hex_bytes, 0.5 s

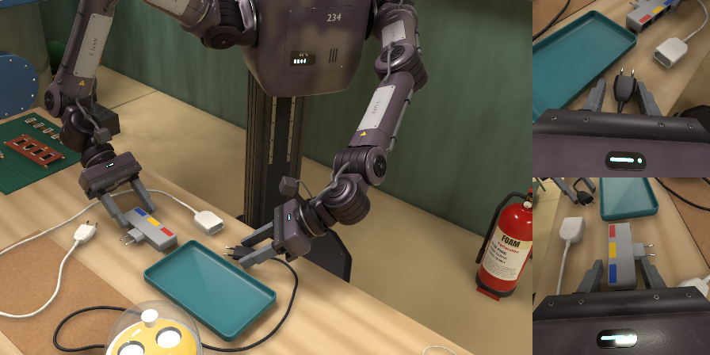R -222 646 794, 61 56 -56, -68 0 -74, 56. L 0 654 708, -80 60 -1, 2 5 100, 46. Camera 671, 3 57 82, 100 -5 0

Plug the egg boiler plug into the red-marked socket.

7AC7FF85F8008008007E68087E080C8188007EF95C
